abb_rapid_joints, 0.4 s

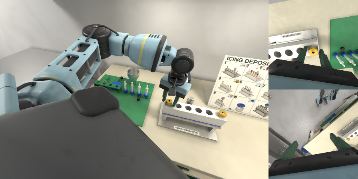R joints 4 131 42 106 -44 98 -141, 349 -314 1305, 0 0 -100, 0 100 0, 110. L joints 117 43 -103 106 96 -82 70, 464 204 1021, 0 0 -100, -15 99 0, 41. Torso joints 481. Base. Head 48 43. Camera 116 62 1408, 49 55 -68, 75 -67 0
T_ROB_R: MoveAbsJ [4.4,131.2,41.5,106.0,-43.7,98.3,-140.6], vmax, fine, tool0;
T_ROB_R: g_MoveTo 110.0;
T_ROB_L: MoveAbsJ [117.3,43.2,-103.2,106.1,96.2,-82.5,70.4], vmax, fine, tool0;
T_ROB_L: g_MoveTo 40.7;
Set_torso [480.5];
Set_base [0.0,0.0,0.0];
Set_head [48.3,42.7];

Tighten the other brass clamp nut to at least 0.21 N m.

T_ROB_L: g_MoveTo 16.7;
Set_base [-0.1,0.0,0.0];
Set_head [48.2,42.7];
